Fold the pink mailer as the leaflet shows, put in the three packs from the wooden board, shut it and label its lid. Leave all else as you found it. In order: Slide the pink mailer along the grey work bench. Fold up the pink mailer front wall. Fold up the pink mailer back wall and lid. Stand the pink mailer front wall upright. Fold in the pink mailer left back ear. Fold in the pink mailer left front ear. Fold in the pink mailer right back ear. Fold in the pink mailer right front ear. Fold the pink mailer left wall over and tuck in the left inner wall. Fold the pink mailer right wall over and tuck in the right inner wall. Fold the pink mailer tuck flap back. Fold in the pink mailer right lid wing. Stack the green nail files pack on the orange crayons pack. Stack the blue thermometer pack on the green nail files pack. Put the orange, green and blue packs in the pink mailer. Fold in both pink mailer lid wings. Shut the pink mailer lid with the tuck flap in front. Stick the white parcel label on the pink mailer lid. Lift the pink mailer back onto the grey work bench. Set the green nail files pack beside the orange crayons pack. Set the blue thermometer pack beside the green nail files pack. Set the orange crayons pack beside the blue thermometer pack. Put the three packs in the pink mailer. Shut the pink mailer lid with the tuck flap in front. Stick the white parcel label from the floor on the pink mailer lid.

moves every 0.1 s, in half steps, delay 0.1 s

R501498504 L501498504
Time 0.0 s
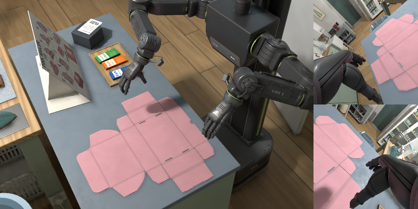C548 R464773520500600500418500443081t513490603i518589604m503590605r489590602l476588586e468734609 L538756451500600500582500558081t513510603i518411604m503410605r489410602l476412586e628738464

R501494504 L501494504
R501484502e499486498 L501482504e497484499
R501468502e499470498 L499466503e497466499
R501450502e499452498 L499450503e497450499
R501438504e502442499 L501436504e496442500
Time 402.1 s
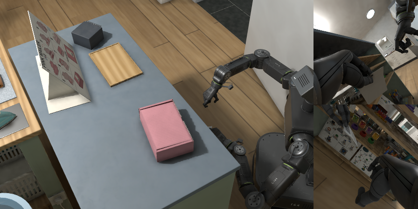C548 R558898603508599493415503447029t513511591i513568592m505537563r492534555l482533550e634865660 L550895554443551564542585470000t512473605i520462604m505465603r492464547l481465543e594888444

R502450499e499452498 L502450499t501490497i498503499e501452502
R502446499e499450498 L502446499e500450500
R502446499e497450499 L500448500e501450502
R502448499e497448499 L500448500e499448503
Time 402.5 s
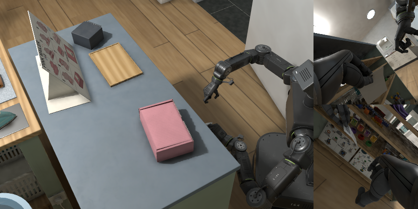C548 R558890603508599493415503447029t513511591i513568592m505537563r492534555l482533550e634859660 L550887553443551564542585470000t512473605i519462604m505465603r492464547l482465543e594881444

R502448499e497448499 L502448499e499448503
R500450500e497450499 L502448499e500450500
R500450500e497450499 L502450499e501452502
R500448500e497450499 L502448499e501450502
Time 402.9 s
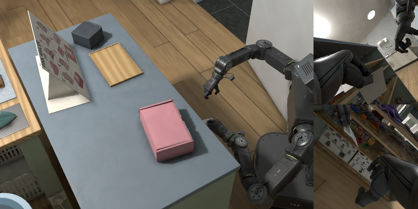C548 R558880603508599493415503447029t513511591i513568592m505537563r492534555l482533550e634848660 L550877553443551564542585470000t512473605i519463604m505465603r492464547l482465543e594870444

R502446499e497448499 L500446500e498448501
R502446499e497450499 L500446500e498448501
R502450499e499452498 L502450499e501452502
R502448499e499450498 L502448499e501450502
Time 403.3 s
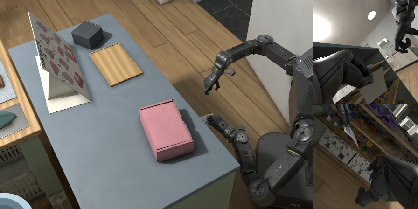C548 R558873603508599493415503447029t513511591i513568592m505537563r492534555l482533550e634841660 L550870554443551564542585470000t512473605i519463604m505465603r492464547l481465543e594864444

R502448499e499448498 L502448499e501448502
R502442499e497444499 L500442500e498444501
R500446500e497446499 L502446499e498446501
R500448500e497450499 L502448499e498450501
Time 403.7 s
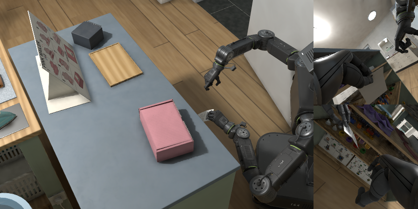C548 R558863603508599493415503447029t513511591i513568592m505537563r492534555l482533550e634830660 L550860554443551564542585470000t512473605i519463604m505465603r492464547l482465543e594853444

R502450499e497454499 L502452499e500454500
R502452499e499454498 L502452499i500502499e501454502
R502450499e499450498 L502450499e501452502
R502450499e499450498 L502450499e501450502
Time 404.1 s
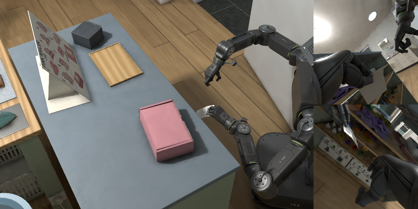C548 R558854603508599493415503447029t513511591i513568592m505537563r492534555l482533550e634822660 L550851554443551564542585470000t512473605i519463604m505465603r492464547l481465543e595845444

R502452499e499450498 L500452500e501450502
R502460499e499454498 L500460500e501454502
R502468499e499462498 L502468499e501464502
R500476500e499474498 L502476499e501476502
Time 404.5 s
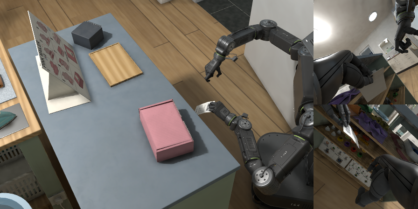C548 R558848602508599493415503447029t513511591i513568592m505537563r492534555l482533550e634815660 L550845554443551564542585470000t512473605i519463603m505465603r492464547l482465543e595838444

R500484500 L502484499
hold
hold
R502496499
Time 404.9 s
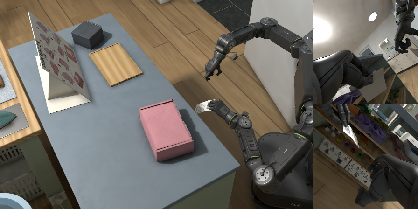C548 R557846603508599493415503447029t513511591i513568592m505537563r492534555l482533550e634812660 L550843554443551564542585470000t512473605i519463604m505465603r492464547l482465543e595835444

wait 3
R502496499
R502492499e497494499 L502492499e499492503
R502484499e497486499 L502484499e499484503
R502474499e497476499 L502474499e501476502
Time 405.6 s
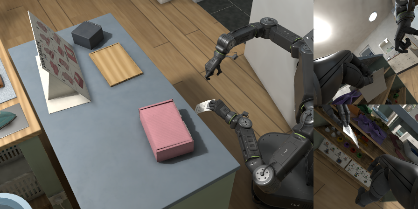C548 R558845603508599493415503447029t513511591i513568592m505537563r492534555l482533550e634811660 L550842554443551564542585470000t512473605i519463604m505465603r492464547l482465543e595834444

R502466499e497466499 L502466499e501468502
R502458499e497458499 L502456499e501458502
R502448499e497450499 L500448500e498450501
R502440499e497446499 L500440500e496444501
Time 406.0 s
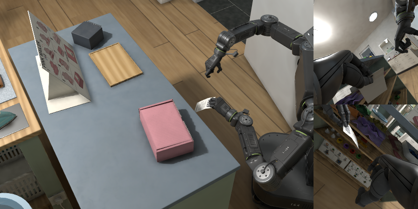C548 R558839603508599493415503447029t513511591i513568592m505537563r492534555l482533550e634804660 L550836554443551564542585470000t512473605i519463604m505465603r492464547l482465543e595827444

R502434499e497444499 L502436499e496442500
R502438499e497446499 L502438499e498444501
R502442499e497446499 L502442499e498446501
R502444499e497448499 L502444499e498448501
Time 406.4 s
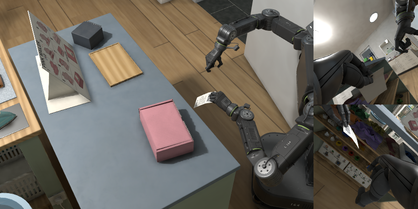C548 R558829603508599493415503447029t513511591i513568592m505537563r492534555l482533550e634795660 L550826554443551564542585470000t512473605i519463604m505465603r492464547l481465543e594818444

R500448500e497452499 L502448499e498450501
R500450500e497454499 L502450499e500452500
R502450499e497452499 L502448499e501452502
R502450499e497450499 L502450499e501450502
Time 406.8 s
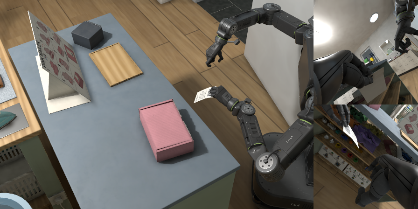C548 R557820603508599493415503447029t513511591i513568592m505537563r492534555l482533550e634787660 L550817554443551564542585470000t512473605i520463604m505465603r492464547l482465543e594809444

R502446499e497448499 L502446499e499448503
R502446499e497448499 L502446499e499448503
R502448499e497448499 L502448499e499448503
R502448499e499448498 L502448499e501450502
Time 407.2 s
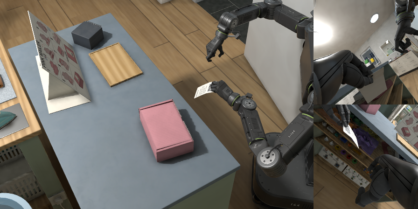C548 R557811603508599493415503447029t513511591i513568592m505537563r492534555l482533550e634778660 L550808554443551564542585470000t512473605i520463604m505465603r492464547l481465543e594800444

R502446499e497448499 L502446499e501448502
R502446499e497448499 L502446499e499448503
R502446499e497450499 L502446499e498448501
R502448499e497450499 L502448499e498450501
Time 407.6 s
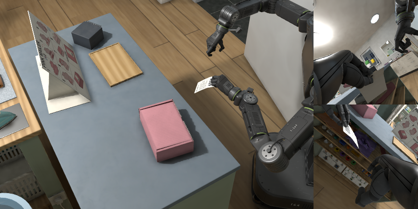C548 R557803603508599493415503447029t513511591i513568592m505537563r492534555l482533550e634769660 L550800554443551564542585470000t512473605i520463604m505465603r492464547l482465543e594792444

R502448499e497452499 L502448499e498450501
R502450499e497452499 L502450499e499452503
R502450499e497452499 L502450499e501452502
R502448499e497450499 L502448499e501450502
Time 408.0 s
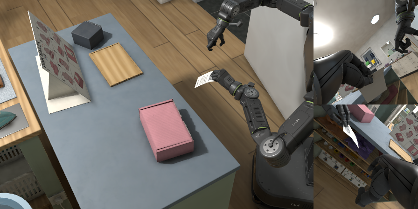C548 R557794603508599493415503447029t513511591i513568592m505537563r492534555l482533550e634761660 L550791554443551564542585470000t512473605i520463604m505465603r492464547l481465543e594783444

R502448499e497448499 L502448499e501448502
R502444499e497446499 L502444499e499446503
R502444499e497446499 L502444499e498446501
R502448499e497450499 L502448499e499450503
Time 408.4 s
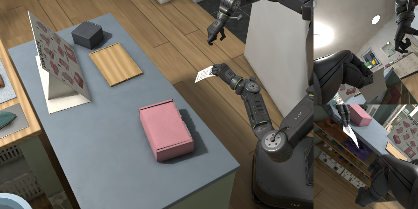C548 R557785603508599493415503447029t513511591i513568592m505537563r492534555l482533550e634751660 L550782554443551564542585470000t512473605i520463604m505465603r492464547l482465543e594774444

R502452499e497452499 L502452499e501452502
R502448499e497450499 L502448499e499448503
R502446499e497448499 L502446499e498448501
R504448499e497450499 L502450499e498450501
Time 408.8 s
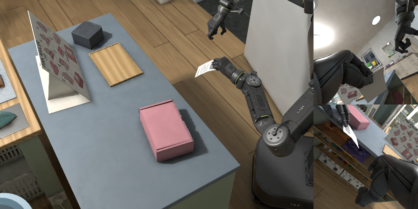C548 R557777603508599493415503447029t513511591i513568592m505537563r492534555l482533550e634743660 L550774554443551564542585470000t512473605i520463604m505465603r492464547l482465543e594765444

R504452499e497452499 L502452499e501452502
R502450499e497450499 L502450499e501450502
R502450499e497448499 L502450499e501450502
R502454499e499452498 L502454499e501452502
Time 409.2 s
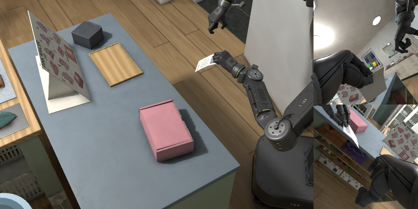C548 R557768603508599493415503447029t513511591i513568592m505537563r492534555l482533550e634734660 L550765554443551564542585470000t512473605i520463604m505465603r492464547l482465543e595757444

R502462499e499458498 L502462499e501460502
R502472499e499470498 L502472499e501470502
R502482499 L502482499
hold
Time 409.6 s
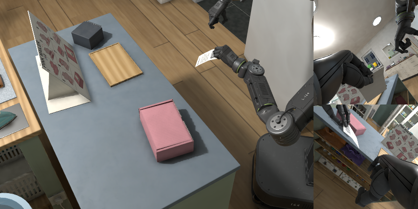C548 R557762603508599493415503447029t513511591i513568592m505537563r492534555l482533550e634728660 L550759554443551564542585470000t512473605i520463604m505465603r492464547l482465543e595751444

hold
hold
hold
B502499503
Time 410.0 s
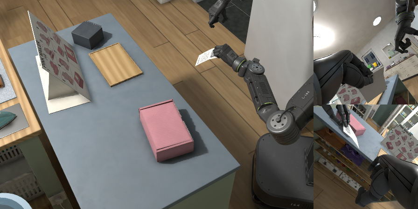C548 R557762603508599493415503447029t513511591i513568592m505537563r492534555l482533550e634728660 L550759554443551564542585470000t512473605i520463604m505465603r492464547l481465543e595751444

B508497512
B519494525
R496502501 B529491540
B538489552
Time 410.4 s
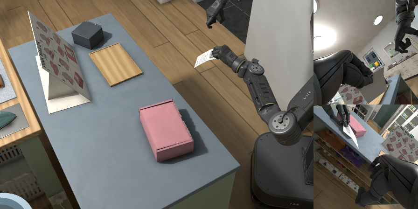C548 R550761599508599493418503442029t513511591i513568592m505537563r492534555l482533550e618728660 L545758550439551561543586472000t512473605i520463604m505465603r492464547l482465543e595751442

B545487561
B550486568
B553486572
B554486573
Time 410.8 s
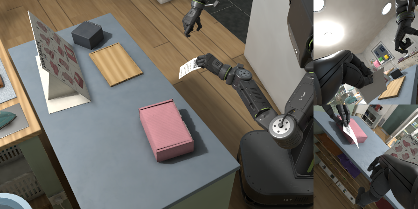C548 R521762583510599495431503428029t513511591i513568592m505537563r492534555l482533550e575728656 L525759534429551548548585481000t512473605i520463604m505465603r492464547l482465543e596751437

B552486571
B548487566
L506498498 B541488557
R508496499500500500500 B533490546
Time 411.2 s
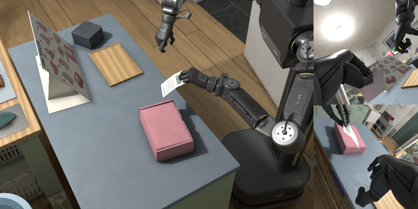C548 R493762559511599497447503415029t513511591i513568592m505537563r492534555l482533550e534728643 L508759512421551533552585491000t512473605i520463604m505465603r492464547l482465543e598751432

B525493534
B515496520
hold
hold
